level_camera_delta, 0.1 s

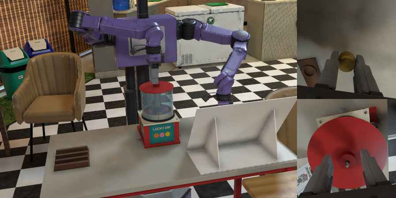R -2 472 1464, -3 100 0, -18 -1 98, 48. L 325 728 1517, 0 100 0, 16 0 99, 28. Base. Camera 770, -2 36 93, 100 5 0

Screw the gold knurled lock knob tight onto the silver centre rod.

R436483492499500499500 L473437496500500500472 B500500500
